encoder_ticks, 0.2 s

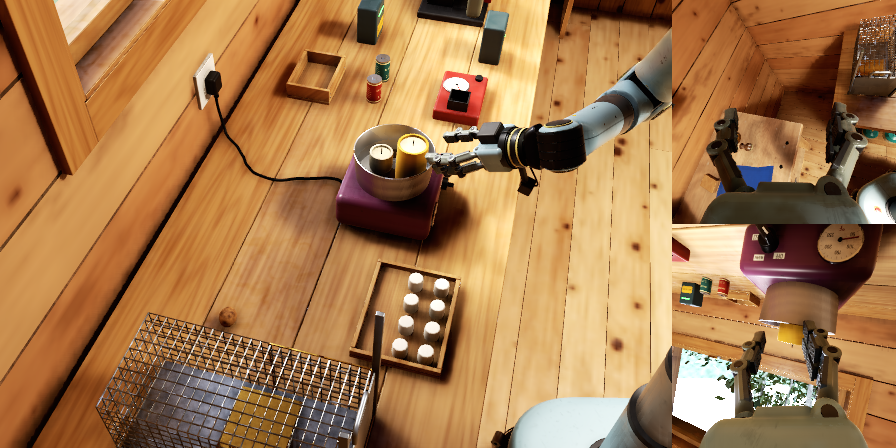R joints -26 25 137 -36 -94 58, 294 -477 158, 36 -78 -51, 83 52 -21, 49. L joints 47 15 116 29 -103 156, 597 249 461, 81 -23 -54, -47 -81 -36, 104. Torso joints 578. Camera 908 249 1011, -32 -58 -75, -88 48 0
1755,2334,3604,1641,984,2710,49,2584,2216,3365,2373,871,3824,104,578

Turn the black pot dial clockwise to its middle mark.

1711,2223,3579,1520,1075,2595,43,2583,2218,3365,2374,872,3824,104,578
